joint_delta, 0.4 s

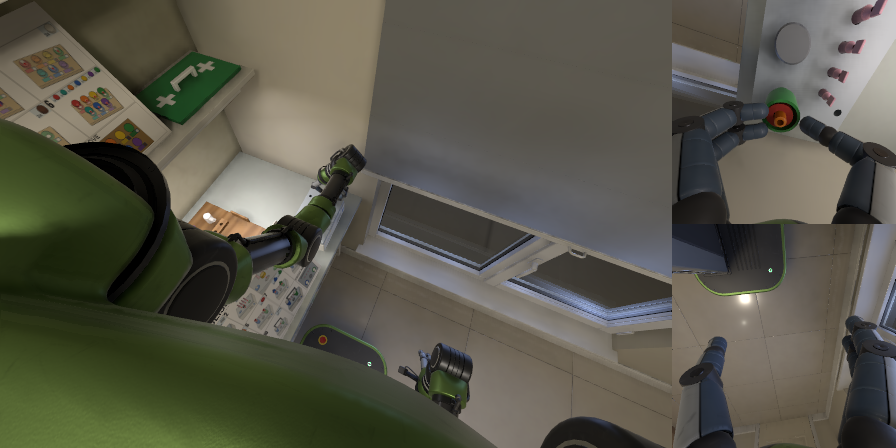R joints -1 -38 112 0 -108 1, 152 -219 70, 11 0 -99, 99 0 11, 126, tips 0 -75 146, 12 74 147, -12 74 147. L joints 0 26 60 -40 -95 -78, 604 292 142, 0 1 -100, -21 98 1, 30, tips 0 24 130, 12 -23 130, -12 -23 130. Torso joints 784. Base. Head 25 62. Camera 91 27 991, 42 20 -88, 42 -91 0

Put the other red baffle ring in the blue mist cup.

Ri500500500m500500500 L505488558496468466508t500504500i500496500m500497500 E500500
